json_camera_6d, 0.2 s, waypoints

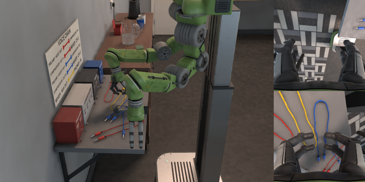R -88 18 1805, 23 90 37, 84 1 -54, 23, tips 18 -20 131, 18 20 131, -18 20 131, -18 -20 131. L -1 182 1233, 3 87 49, 1 -49 87, 126, tips 18 74 147, 18 -74 147, -18 -74 147, -18 74 147. Base. Camera 962, -3 -87 -48
{"right": {"position": [-0.088, 0.018, 1.805], "rotation": [0.487, -0.437, 0.757, 0.844, 0.010, -0.537], "gripper": 0.023, "thumb": [0.018, -0.020, 0.131], "index": [0.018, 0.020, 0.131], "middle": [-0.018, 0.020, 0.131], "ring": [-0.018, -0.020, 0.131]}, "left": {"position": [-0.001, 0.182, 1.233], "rotation": [-0.999, 0.019, 0.027, 0.015, -0.487, 0.873], "gripper": 0.126, "thumb": [0.018, 0.074, 0.147], "index": [0.018, -0.074, 0.147], "middle": [-0.018, -0.074, 0.147], "ring": [-0.018, 0.074, 0.147]}, "base": [0.000, 0.000, 0.000]}

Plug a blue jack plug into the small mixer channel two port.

{"right": {"position": [-0.081, 0.005, 1.818], "rotation": [0.488, -0.419, 0.766, 0.845, 0.007, -0.534], "gripper": 0.024, "thumb": [0.018, -0.020, 0.131], "index": [0.018, 0.020, 0.131], "middle": [-0.018, 0.020, 0.131], "ring": [-0.018, -0.020, 0.131]}, "left": {"position": [0.002, 0.162, 1.243], "rotation": [-1.000, 0.016, 0.026, 0.015, -0.471, 0.882], "gripper": 0.126, "thumb": [0.018, 0.074, 0.147], "index": [0.018, -0.074, 0.147], "middle": [-0.018, -0.074, 0.147], "ring": [-0.018, 0.074, 0.147]}, "base": [0.022, 0.046, 0.007]}
